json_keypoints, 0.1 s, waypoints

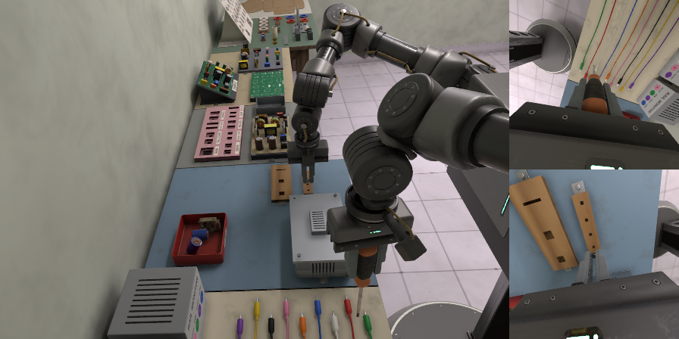R 477 -266 57, -1 0 -100, -100 0 1, 8. L 420 223 271, 0 0 -100, 98 18 0, 29. Camera 528 615 782, 9 -79 -61, -99 -4 -10
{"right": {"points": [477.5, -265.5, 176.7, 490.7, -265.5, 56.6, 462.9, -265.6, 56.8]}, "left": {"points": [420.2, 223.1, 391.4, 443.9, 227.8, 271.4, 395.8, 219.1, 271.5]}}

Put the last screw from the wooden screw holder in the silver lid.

{"right": {"points": [477.7, -264.4, 180.1, 487.5, -264.2, 60.1, 467.5, -264.3, 60.1]}, "left": {"points": [419.8, 223.1, 391.9, 429.5, 225.3, 271.8, 409.5, 221.8, 271.9]}}
